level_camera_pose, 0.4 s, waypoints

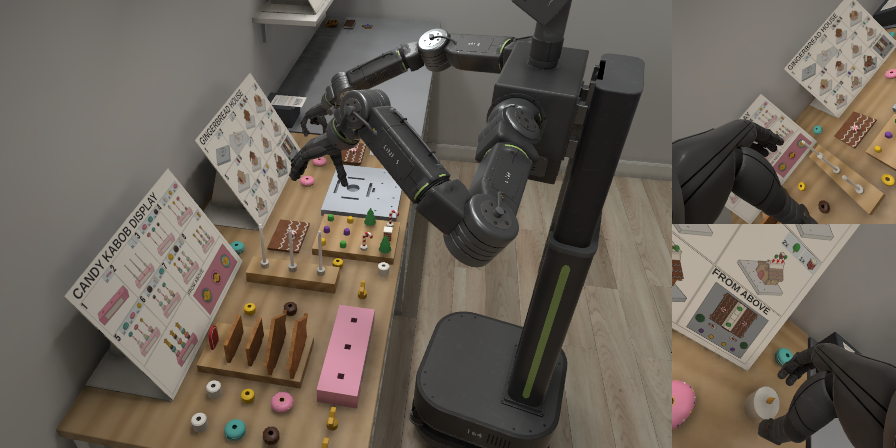R -77 914 1647, 0 100 0, -91 0 41, 49, tips 13 9 105, 20 70 106, 5 70 105, -8 34 56, -18 33 50. L -36 637 971, 0 100 0, 91 0 -41, 81, tips 13 10 103, 18 -89 104, 3 -90 105, -11 -90 102, -24 -88 86. Base. Camera 969, -1 62 79, 100 1 0
R481728662500600500409500541049t500500500i500500500m500500500r500500500l500500500 L491659493500600500591500459081t500500500i500500500m500500500r500500500l500500500 B500500500

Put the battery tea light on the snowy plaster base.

R481735662500600500409500541049
